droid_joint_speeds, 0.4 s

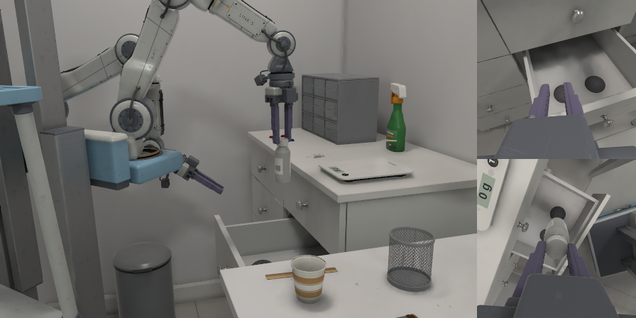R joints 54 16 109 0 55 60, 505 -496 459, 1 0 -100, -91 40 -1, 29. L joints -59 53 128 1 -56 0, 546 -254 270, 43 -70 -57, -85 -52 0, 19. Torso joints 642. Camera -513 -1001 692, 82 52 -24, 53 -85 -3

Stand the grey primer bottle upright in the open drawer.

[0.27, 0.21, 0.52, 0.00, -0.72, -0.90, 0.75, -0.01, 0.62, -0.16, -0.01, -0.31, 0.00, 0.95, 0.000]
